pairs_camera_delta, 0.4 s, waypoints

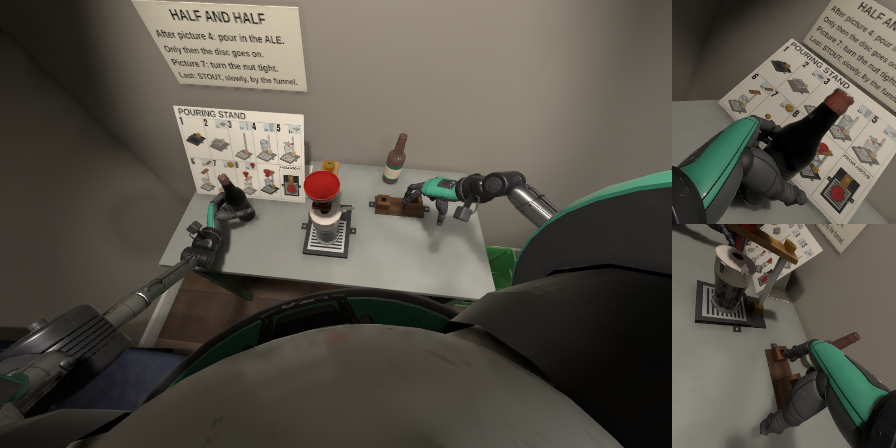R 254 -41 654, -1 50 87, -69 -63 36, 96, tips 15 -11 123, 23 102 125, 7 104 125, -10 41 66, -22 39 59. L -319 -77 749, 69 -47 55, 69 65 -30, 88, tips 15 5 125, 21 -98 126, 4 -99 126, -12 -99 122, -28 -99 105. Base. Head -14 60. Camera 704, 0 -49 -87

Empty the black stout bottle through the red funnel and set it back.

R: position x=+0 y=+0 z=+0 thumb thumb_x=+0 thumb_y=+0 thumb_z=+0 index index_x=+0 index_y=+2 index_z=-1 middle middle_x=+0 middle_y=+0 middle_z=+0 ring ring_x=+0 ring_y=+0 ring_z=+0 little little_x=+0 little_y=+0 little_z=+0 | L: position x=-31 y=+21 z=-24 grip=-1 thumb thumb_x=+0 thumb_y=+1 thumb_z=+0 middle middle_x=+0 middle_y=+0 middle_z=-1 ring ring_x=+0 ring_y=+0 ring_z=+0 little little_x=+0 little_y=+0 little_z=+0 | base forward=+0 left=+0 turn_left=+0.0 | head pan=+0.1 tilt=-0.2
